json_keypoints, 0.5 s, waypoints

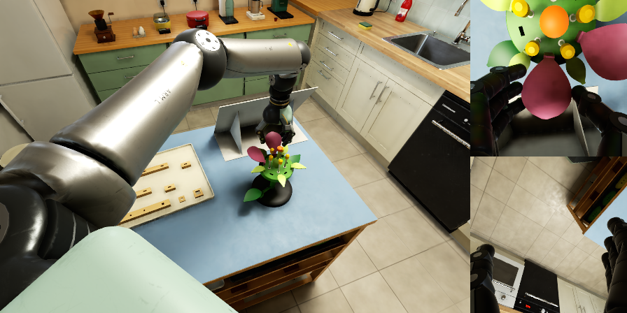R 464 -377 541, 0 0 -100, 0 100 0, 126, tips 0 -75 145, 23 74 147, 0 74 147, -23 74 147. L 689 259 213, -1 -1 -100, -64 77 0, 57, tips 0 36 145, 23 -34 147, 0 -38 147, -23 -33 147. Base. Head 34 48. Camera 122 43 777, 56 37 -74, 55 -83 0
{"right": {"points": [464.1, -376.9, 660.9, 463.9, -449.8, 540.8, 463.8, -303.7, 541.0], "thumb": [0.0, -75.3, 145.1], "index": [23.0, 73.6, 146.7], "middle": [0.0, 73.6, 146.7], "ring": [-23.0, 73.6, 146.7]}, "left": {"points": [690.9, 260.4, 333.4, 664.6, 288.2, 213.4, 713.8, 229.3, 213.5], "thumb": [0.0, 36.3, 145.2], "index": [23.0, -33.6, 146.5], "middle": [0.0, -38.2, 147.2], "ring": [-23.0, -33.5, 146.5]}, "base": [0.0, 0.0, 0.000], "head": [0.585, 0.833]}

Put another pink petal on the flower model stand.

{"right": {"points": [464.0, -376.9, 660.8, 463.9, -449.9, 540.8, 463.9, -303.8, 540.9]}, "left": {"points": [690.1, 259.3, 324.4, 664.1, 286.9, 204.4, 712.7, 228.7, 204.5], "ring": [-23.0, -33.2, 146.6]}, "head": [0.587, 0.833]}
